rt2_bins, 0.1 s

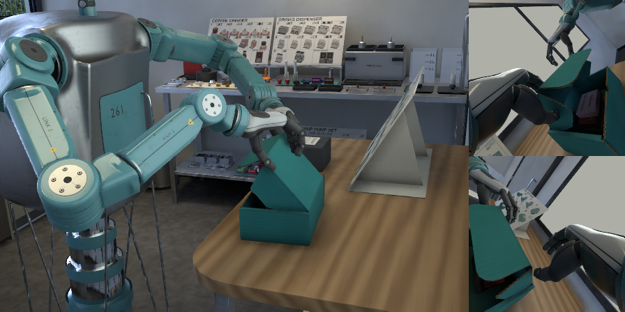R 514 -39 190, 27 34 -90, 69 58 43, 45, tips 14 17 124, 21 77 126, 4 76 125. L 485 151 146, 38 -48 -79, -49 62 -62, 45, tips 15 -19 124, 21 -80 125, 4 -79 125. Base. Camera 759 -1071 539, -31 90 -31, 95 31 -5

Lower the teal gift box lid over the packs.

0 131 129 132 122 137 119 87 128 123 128 128 132 128 128 133 128 128 128 128 128 128 128 139 128 128 128 128 129 128 128 128 128 128 128 128
